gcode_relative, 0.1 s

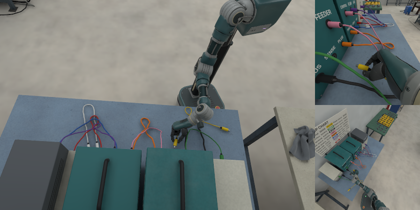R 490 -563 48, 52 -29 -81, -50 -87 -1, 4, tips 15 33 125, 16 60 126, 7 45 63, -10 42 56, -22 41 51. Base. Camera 788 -855 1108, -44 22 -87, 31 95 8

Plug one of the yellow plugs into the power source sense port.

G91 G1 X8.1 Y-7.4 Z3.9 A0.0 B-0.6 C2.3 S0.0
M100 (thumb) 0.2 1.4 -1.0
M100 (index) 0.3 -1.0 -0.5
M100 (ring) 0.1 1.5 -1.1
